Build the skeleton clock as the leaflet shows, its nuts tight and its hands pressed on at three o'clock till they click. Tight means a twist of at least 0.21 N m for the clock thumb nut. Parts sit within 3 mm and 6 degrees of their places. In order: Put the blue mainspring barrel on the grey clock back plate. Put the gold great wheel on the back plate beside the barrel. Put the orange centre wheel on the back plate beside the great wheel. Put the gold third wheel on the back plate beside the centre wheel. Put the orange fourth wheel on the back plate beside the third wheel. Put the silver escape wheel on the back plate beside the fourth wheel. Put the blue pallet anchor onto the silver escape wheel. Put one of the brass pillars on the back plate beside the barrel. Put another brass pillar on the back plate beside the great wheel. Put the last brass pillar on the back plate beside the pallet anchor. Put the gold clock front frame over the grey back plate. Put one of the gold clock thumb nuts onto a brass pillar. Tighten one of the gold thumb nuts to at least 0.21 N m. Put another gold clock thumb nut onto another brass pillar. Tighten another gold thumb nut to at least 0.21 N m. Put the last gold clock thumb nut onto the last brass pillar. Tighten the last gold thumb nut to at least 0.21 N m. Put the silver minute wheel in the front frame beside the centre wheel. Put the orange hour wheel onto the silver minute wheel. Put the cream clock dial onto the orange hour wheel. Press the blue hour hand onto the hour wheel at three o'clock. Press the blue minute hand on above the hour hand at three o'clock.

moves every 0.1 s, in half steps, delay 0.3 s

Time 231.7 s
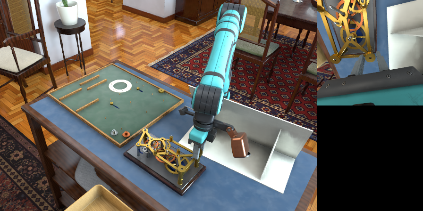C538 R544686418499600500549500587035

hold
hold
R499496502500500500493
R499496502500500500504
hold
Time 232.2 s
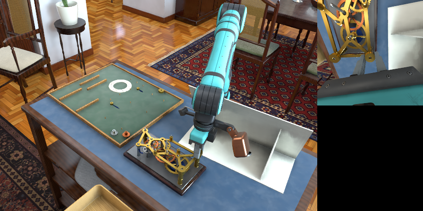C538 R544686418499600500548500588027

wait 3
R499496502498528499500
R499496502498558499500
R499496502499592497500
R499496502498614499500
R499496502500628500500
R499496502500632500500
R499496502500634500500
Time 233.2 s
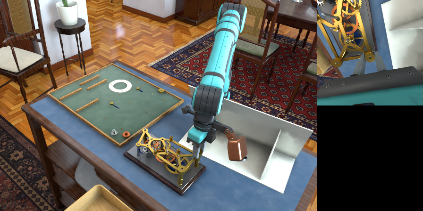C538 R544686418500600500567500574027

R499496502500634500500
R499496502500636500500
R499496502500636500500
R499496502500636500500
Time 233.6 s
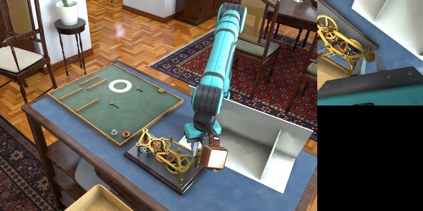C538 R544686418500600500599500514027

R499496502500636500500
R499496502500634500500
R499496502500634500500
R499496502500634500500
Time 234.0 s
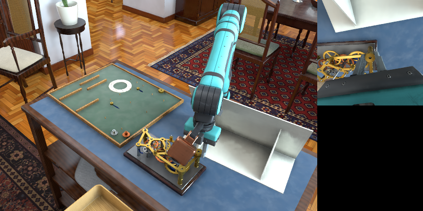C538 R544686418500600500577500436027

R499496502500636500500
R499496502500636500500
R499496502500634500500
R499496502500622500500
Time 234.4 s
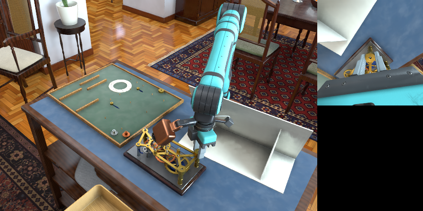C538 R544686418500600500524500403027

R499496502500604500514
R499496502500572500508
R499496502500534500500
R501498503500486500500
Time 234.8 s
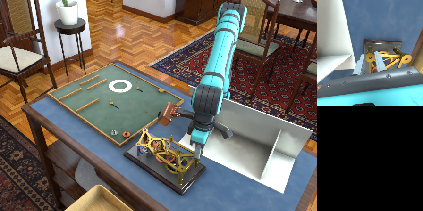C538 R544686418500600500453500412027

R499498502500446500500
R501498504500410500500
R499496504500386500500
R499496504500372500500
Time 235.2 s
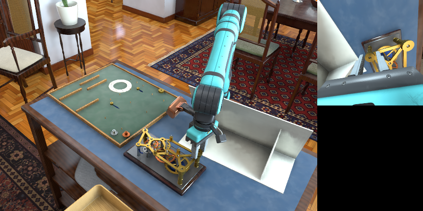C538 R544686418500600500430500428035

R499496502500366500500
R499498502500364500500
R501498503500364500500
R501498503499364502500
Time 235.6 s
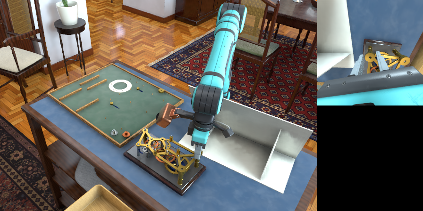C538 R544686418500600500477500403035

R501496503497366501500
R499496502498366499500
R499496504498366499500
R499498504500364500500
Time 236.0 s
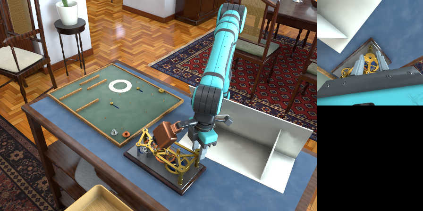C538 R544686418500600501548501413035

R499498504500364500500
R499498502500364500500
R499498502500364500500
R499498502500364500500
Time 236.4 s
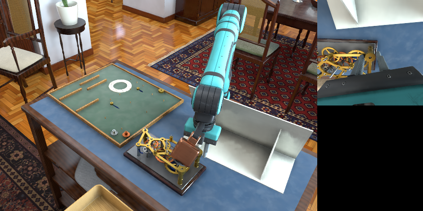C538 R544686418500600500597500476035

R499496502500368500500
R499496502500378500500
R499496502501396498500
R499498502501428498500
